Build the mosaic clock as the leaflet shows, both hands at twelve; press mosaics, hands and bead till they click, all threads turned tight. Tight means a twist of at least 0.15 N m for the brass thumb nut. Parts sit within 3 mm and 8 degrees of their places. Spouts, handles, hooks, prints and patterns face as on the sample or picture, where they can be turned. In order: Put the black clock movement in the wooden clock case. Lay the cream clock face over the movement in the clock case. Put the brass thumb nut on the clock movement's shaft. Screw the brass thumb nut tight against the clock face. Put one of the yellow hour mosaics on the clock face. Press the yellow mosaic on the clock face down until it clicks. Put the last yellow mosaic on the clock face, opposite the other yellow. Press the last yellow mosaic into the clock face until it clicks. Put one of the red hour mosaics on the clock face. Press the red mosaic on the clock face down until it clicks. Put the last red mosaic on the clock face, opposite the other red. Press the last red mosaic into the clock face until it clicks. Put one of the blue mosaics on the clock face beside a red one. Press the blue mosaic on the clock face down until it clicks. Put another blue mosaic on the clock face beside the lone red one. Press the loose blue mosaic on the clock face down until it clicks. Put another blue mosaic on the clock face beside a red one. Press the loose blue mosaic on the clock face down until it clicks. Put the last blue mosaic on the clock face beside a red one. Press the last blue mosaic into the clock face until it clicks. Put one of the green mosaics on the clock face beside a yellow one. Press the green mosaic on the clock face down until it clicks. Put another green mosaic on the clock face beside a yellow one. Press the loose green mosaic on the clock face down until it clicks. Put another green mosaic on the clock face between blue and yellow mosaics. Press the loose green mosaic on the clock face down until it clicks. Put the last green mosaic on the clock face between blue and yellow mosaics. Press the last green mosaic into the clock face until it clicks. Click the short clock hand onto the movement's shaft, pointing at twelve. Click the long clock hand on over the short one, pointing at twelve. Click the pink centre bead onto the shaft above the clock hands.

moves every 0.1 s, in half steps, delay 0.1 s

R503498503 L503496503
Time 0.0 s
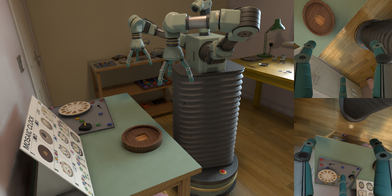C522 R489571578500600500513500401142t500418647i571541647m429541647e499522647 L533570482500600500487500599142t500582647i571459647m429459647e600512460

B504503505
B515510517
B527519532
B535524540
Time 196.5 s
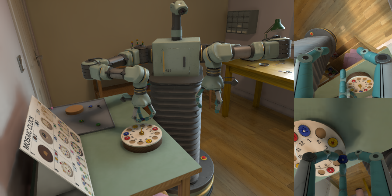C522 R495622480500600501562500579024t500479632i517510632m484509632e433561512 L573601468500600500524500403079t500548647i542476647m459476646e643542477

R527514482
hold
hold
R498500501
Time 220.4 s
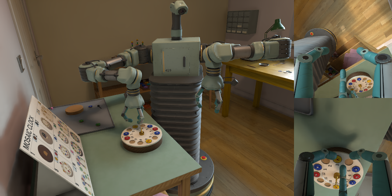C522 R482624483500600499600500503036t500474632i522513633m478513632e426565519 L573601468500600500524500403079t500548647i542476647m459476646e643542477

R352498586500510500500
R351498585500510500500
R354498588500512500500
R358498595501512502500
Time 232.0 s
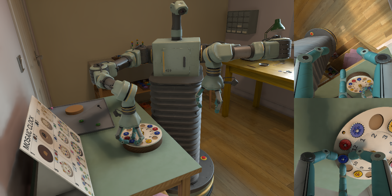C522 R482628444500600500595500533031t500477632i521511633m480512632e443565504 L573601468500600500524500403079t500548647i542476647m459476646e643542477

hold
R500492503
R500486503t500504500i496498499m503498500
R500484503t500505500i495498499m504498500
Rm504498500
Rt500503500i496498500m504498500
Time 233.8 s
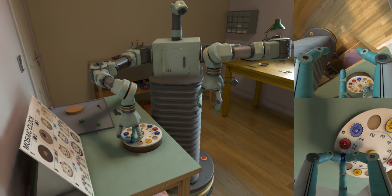C522 R482627444500600500595500533013t500486632i512507632m487507632e443564504 L573601468500600500524500403079t500548647i542476647m459476646e643542477

R500516503
R500518503
R500520503i500500501m500500501
R500520503
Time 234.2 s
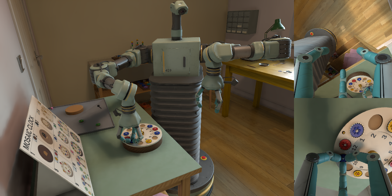C522 R482628444500600500595500532013t500486631i513507631m487507631e443565504 L574601468500600500524500403079t500548647i542476647m459476646e643542477

R500518503t500494502i505503502m495503502
R500514503t500492502i506504502m494504502
R500508503t500491503i507504503m493505503
R500494503i507505504m493505504
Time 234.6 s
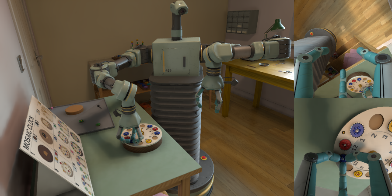C522 R482628444500600500595500533017t500483631i514507630m486508630e444565504 L574601468500600500524500403079t500548647i542476647m459476646e643542477

R501482504t500494503i507505504m494504503
R501474504t500501500i507505505m497502502
R501474504t500503499i503502502m501499499
Ri498499499m502498499
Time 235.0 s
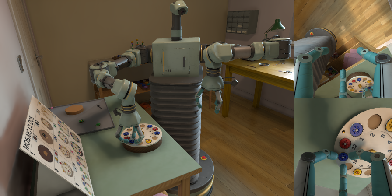C522 R482626444500600500595500533031t500477633i521512634m480512634e444564503 L573601467500600500524500403079t500548647i542476647m459476646e643542477

R500490503i496498498m502498499
Rt500501500
hold
Ri499499500m501500500
hold
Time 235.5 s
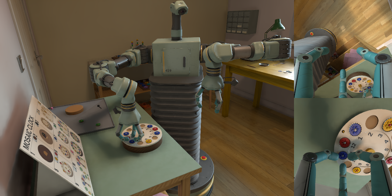C522 R482625444500600500595500533025t500480633i517510633m483510633e443562503 L573601468500600500524500403079t500548647i542476647m459476646e643542477

R498496504
R495494507
R485494519
R469494535500502500500
R449494558500504500500t500494500i505503500m495503500
R427494580500508500500
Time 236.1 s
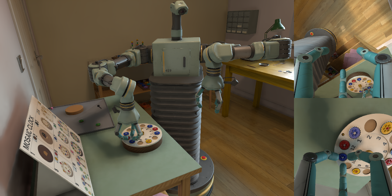C522 R480624446500600500595500532024t500480633i517510633m483510633e441562505 L574601468500600500524500403079t500548647i542476647m459476646e643542477

R410496600500510500500
R397498614500514500500m498501500
R393498620502516499500
R391498622502518499500
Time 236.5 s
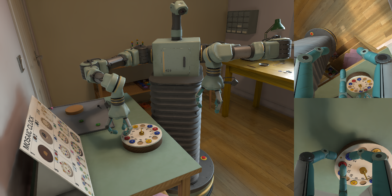C522 R467624460500600500596500528035t500474633i522513633m478513633e426562518 L573601468500600500524500403079t500548647i542476647m459476646e643542477

R390498623502518499500
R390498623500518500500
R393502620501516502500
R399506615501516502500
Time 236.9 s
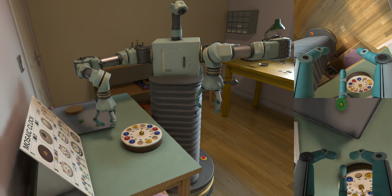C522 R449624480501600500598500518036t500474633i522513633m478513633e412562540 L573601468500600500524500403079t500548647i542476647m459476646e643542477

R411516599501514502500
R431526576500512500500
R457532551500508500500
R478528527500506500500
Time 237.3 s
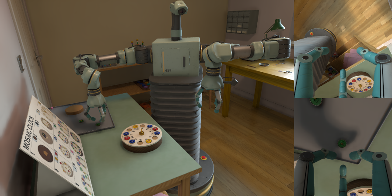C522 R433626496500600500600500510036t500474633i522513633m478513633e405563561 L573601468500600500524500403079t500548647i542476647m459476646e643542477

R494518511
R500508503
hold
hold
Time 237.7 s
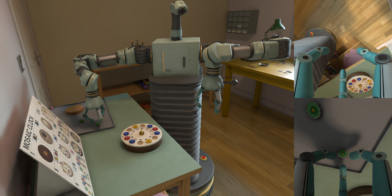C522 R430630500500600500600500507036t500474633i522513633m478513633e404564565 L573601468500600500524500403079t500548647i542476647m459476646e643542477

hold
hold
hold
hold
R503496500
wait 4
R504498502
hold
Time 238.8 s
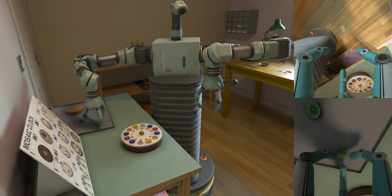C522 R431630499500600500600500507036t500474633i522513633m478513633e404564565 L573601468500600500524500403079t500548647i542476647m459476646e643542477

hold
hold
R501496502
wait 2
R500502503
R500510503
R500524503
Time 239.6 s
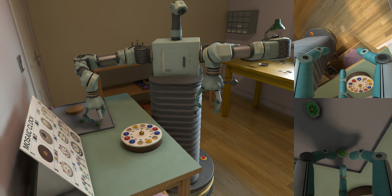C522 R431631499500600500600500507036t500474633i522513633m478513633e404564564 L573601468500600500524500403079t500548647i542476647m459476646e643542477

R500532503
R500530503
R501520502
R501510502
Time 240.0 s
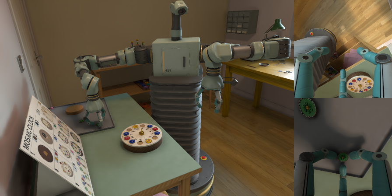C522 R430635500500600500600500507036t500474633i522513633m478513633e404566564 L573601468500600500524500403079t500548647i542476647m459476646e643542477

R501502502500500500500
hold
Rt500506500i496497500m504497500
hold
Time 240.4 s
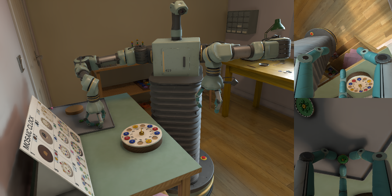C522 R430637500500600500600500507036t500474633i522513633m478513633e404566564 L573601468500600500524500403079t500548647i542476647m459476646e643542477

Ri496497500m504497500
Rt500503500i496498500m504498500
Rt500503500i496498500m504498500
Rt500499499i499500499m501500499
Rt500500498i497498497m503498497
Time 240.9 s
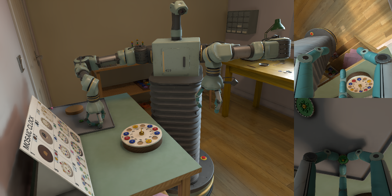C522 R430637500500600500600500507025t500480633i518510633m482510633e404566564 L573601468500600500524500403079t500548647i542476647m459476646e643542477

Rt500501498i496498497m504498497
Rt500502499
Ri496498499
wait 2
R501492502
R503484500
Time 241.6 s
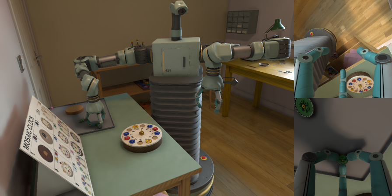C522 R430637500500600500600500507024t500480632i517509632m483509632e404566564 L573601468500600500524500403079t500548647i542476647m459476646e643542477

R506464500500496500500
R512442495500492500500
R537428478500486500500m503498499
R568426459500482500500e515476429
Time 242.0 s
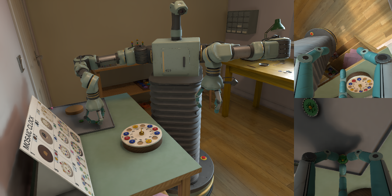C522 R431631499500600500600500509024t500480632i517509632m483509632e404565564 L573601468500600500524500403079t500548647i542476647m459476646e643542477

R601442436500476500500e527478391
R622460420500472500500
R635480414501468502500
R636490413500466500500i497498498
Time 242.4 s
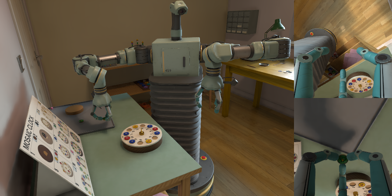C522 R447623489500600500597500523024t500480632i517509632m483509632e407561551 L573601468500600500524500403079t500548647i542476647m459476646e643542477

R633496415500466500500
R626500422499470498500
R607504433499474498500
R586510449499478498500
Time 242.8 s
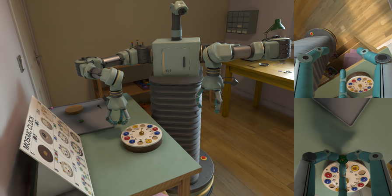C522 R468622475500600501592500540024t500480632i517509632m483509632e418561529 L573601468500600500524500403079t500548647i542476647m459476646e643542477

R552512468500484500500
R527512485500490500500
R509508495
hold
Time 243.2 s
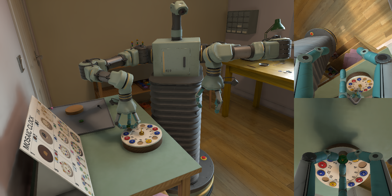C522 R477624469500600501588499548024t500480632i517509632m483509632e426562518 L573601468500600500524500403079t500548647i542476647m459476646e643542477

hold
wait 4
R498498504
hold
hold
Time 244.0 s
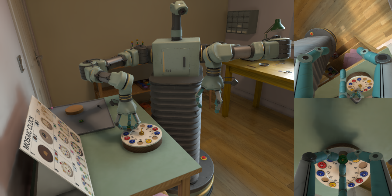C522 R477625469500600501588499548024t500480632i517509632m483509632e426563518 L573601468500600500524500403079t500548647i542476647m459476646e643542477

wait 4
R500500503
R500504503498498501500
R500510503
R503514503
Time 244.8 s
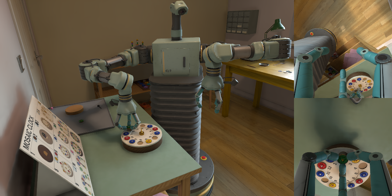C522 R476625469500600501588499548024t500480632i517509632m483509632e426563518 L573601468500600500524500403079t500548647i542476647m459476646e643542477

R501512502t500502500i497497498
R501510502t500501500i497498498m503499499
Ri499499500m501500500
Rt500499499i500501500m499500500
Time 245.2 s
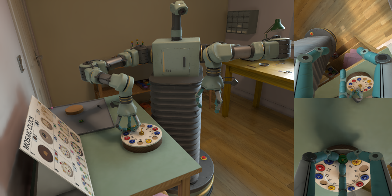C522 R477628469500600500587500549024t500479633i517509632m483509632e426564518 L573601468500600500524500403079t500548647i542476647m459476646e643542477

Rt500498499i502502500m498501500
Rt500497500
Rt500499500
Ri501501500m499501500
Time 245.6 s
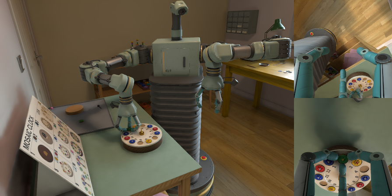C522 R477628469500600500587500549028t500477632i519510632m481509632e426565518 L573601468500600500524500403079t500548647i542476647m459476646e643542477

Ri501501500m499502500
hold
Rt500499501
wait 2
R500492503
R503486503t500505500i496498500m504498500
R503486503
